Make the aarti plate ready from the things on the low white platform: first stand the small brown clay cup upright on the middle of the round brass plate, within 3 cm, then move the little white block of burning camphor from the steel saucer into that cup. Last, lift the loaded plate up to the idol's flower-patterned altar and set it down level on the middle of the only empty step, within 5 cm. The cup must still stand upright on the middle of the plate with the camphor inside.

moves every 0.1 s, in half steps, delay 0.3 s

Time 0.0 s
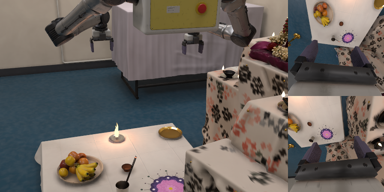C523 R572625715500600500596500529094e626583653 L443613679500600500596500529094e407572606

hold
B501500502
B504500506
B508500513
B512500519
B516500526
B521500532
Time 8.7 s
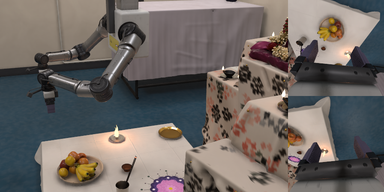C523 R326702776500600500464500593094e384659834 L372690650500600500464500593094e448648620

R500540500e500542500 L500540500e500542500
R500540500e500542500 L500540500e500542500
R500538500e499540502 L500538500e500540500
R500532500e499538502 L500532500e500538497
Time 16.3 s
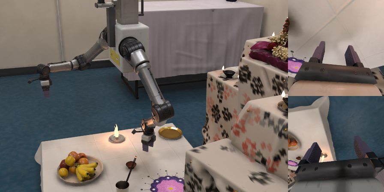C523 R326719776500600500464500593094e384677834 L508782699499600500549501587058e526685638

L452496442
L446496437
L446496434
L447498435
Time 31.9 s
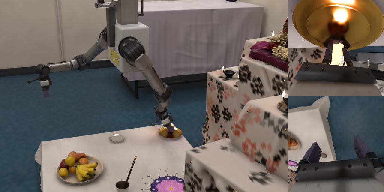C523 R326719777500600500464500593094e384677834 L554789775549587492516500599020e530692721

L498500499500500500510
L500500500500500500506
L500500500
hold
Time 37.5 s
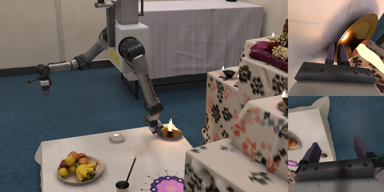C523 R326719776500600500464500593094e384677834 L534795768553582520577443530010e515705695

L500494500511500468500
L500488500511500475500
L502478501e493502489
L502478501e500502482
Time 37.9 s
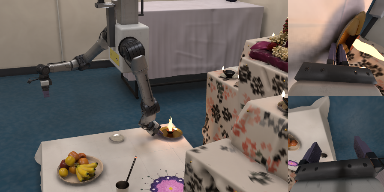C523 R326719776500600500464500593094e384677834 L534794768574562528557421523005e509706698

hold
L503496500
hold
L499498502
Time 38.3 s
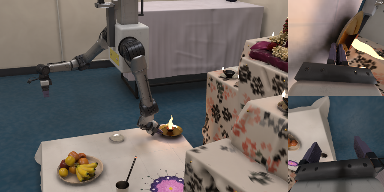C523 R326719776500600500464500593094e384677834 L534790768575560529556420522005e509707696

L498490499501502498500
L498476493501506498500
L501466477500510497500
L503462456500514497500
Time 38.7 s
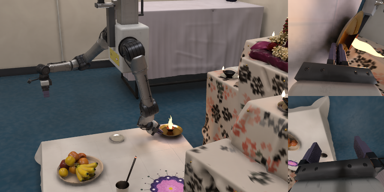C523 R326719777500600500464500593094e384677834 L534789768575560529556420521005e509707695

L508466434501516498500
L513472419501518498500
L513478412500520497500
L513480409500520497500
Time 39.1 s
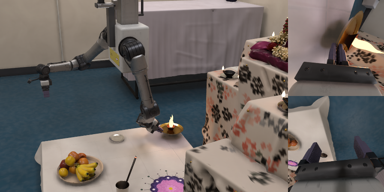C523 R326719777500600500464500593094e384677834 L534782760577560521558420515005e511706685

L513478409501520498500
L512478408501520498500
L513476407500520497500
L511474405498520499500
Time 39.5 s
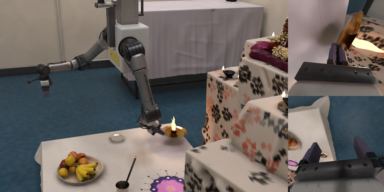C523 R326719776500600500464500593094e384677834 L537777740580559510559420507005e512704669

L510472404500520500500
L511468402500520497500
L510464401500520497500
L507462401498520499500
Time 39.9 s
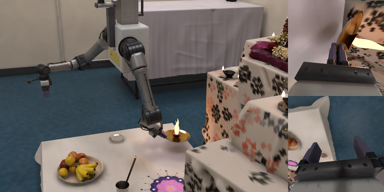C523 R326719776500600500464500593094e384677834 L539772720580560498560420498005e513699654

L507458401498520499500
L505456403500520497500
L504452402501520498500
L502448400498520499500
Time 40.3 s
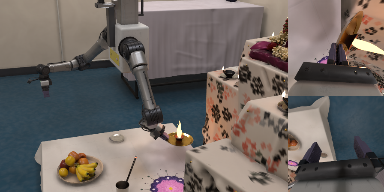C523 R326719776500600500464500593094e384677834 L541764699579560485559420489005e513691638

L502444400498518499500
L501442402500518497500
L500440403500518497500
L500438406498518499500
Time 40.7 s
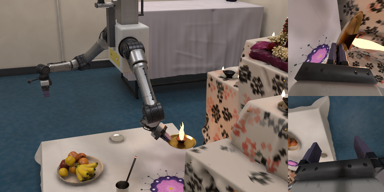C523 R326719777500600500464500593094e384677834 L542753677576560474556420480005e514678623

L499436408498518499500
L499432408498518499500
L498432409498518499500
L496430411498516499500
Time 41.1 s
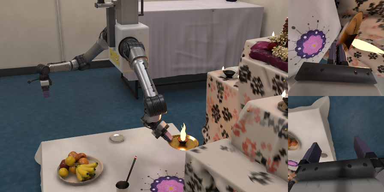C523 R326719776500600500464500593094e384677834 L542739657572560464553420473005e516660611

L495428412500516497500
L495426415500516497500
L495426415498516499500
L497424417498514499500
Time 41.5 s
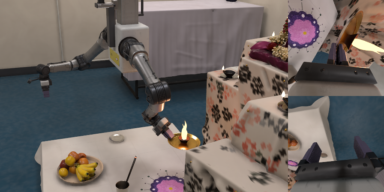C523 R326719776500600500464500593094e384677834 L541724638567560455549420466005e519638603

L495422418498514499500
L495422418498514499500
L495422418498514499500e521380525
L494422420498514499500e517384533
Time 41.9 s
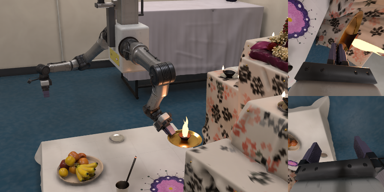C523 R326719776500600500464500593094e384677834 L540708620561560448545420461005e523612602

L496422421498512499500
L499420421498512499500
L500420419497512500500
L500420416498512499500
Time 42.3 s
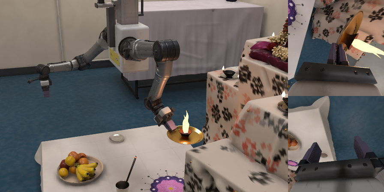C523 R326719777500600500464500593094e384678834 L539690600555560442540420456005e526586608

L501422418498510499500
L502424416497510500500e491432542
L505426416497510500500
L509428414498510499500
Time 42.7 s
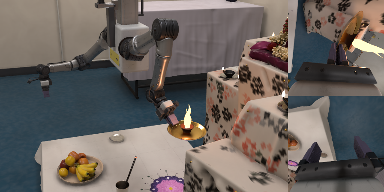C523 R326719776500600500464500593094e384678834 L539673583550560437537420453005e523566617

L513432412497510497500
L514436408497510497500
L520444405498508499500e486490504
L527452402498508499500e491502495
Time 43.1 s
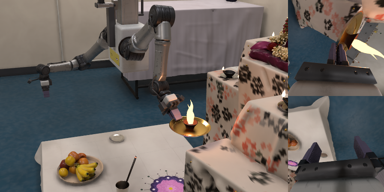C523 R326719777500600500464500593094e384677834 L541660567546560434534420451005e519555624

L534462400498508499500
L539474400498508499500
L544490401497506500500
L551502402496506499500
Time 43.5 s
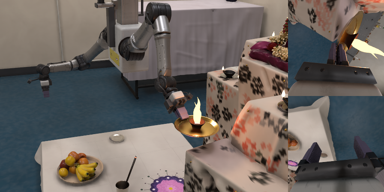C523 R326719777500600500464500593094e384677834 L547649543541560431530420448005e515555623

L555516406497506497500
L559528411498504499500
L559540417498504499500
L560548422497504497500
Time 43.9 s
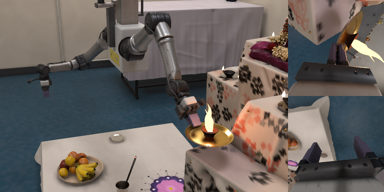C523 R326719776500600500464500593094e384677834 L556650524538560429528420447005e517567613

L555552434497504497500
L549550447
L538542464
L525532479497502500500
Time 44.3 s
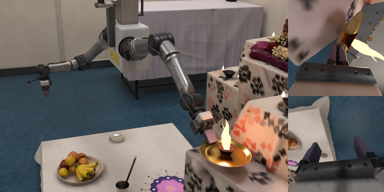C523 R326719776500600500464500593094e384677834 L569659508535560428526420446005e521591604

L513520490
hold
hold
hold
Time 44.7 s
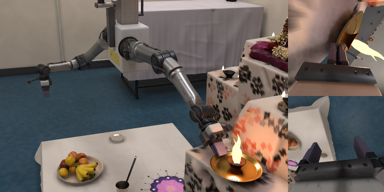C523 R326719777500600500464500593094e384677834 L575666502534560427525420446005e524606603

hold
L501500498
hold
L503504500500500500500
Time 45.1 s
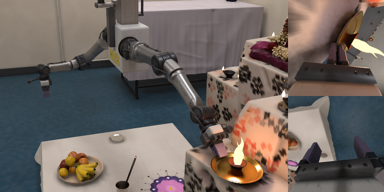C523 R326719777500600500464500593094e384677834 L575666502534560427525420446005e524606603

L506504502
L506504502500500500500
L506504502502500501500
L504506501
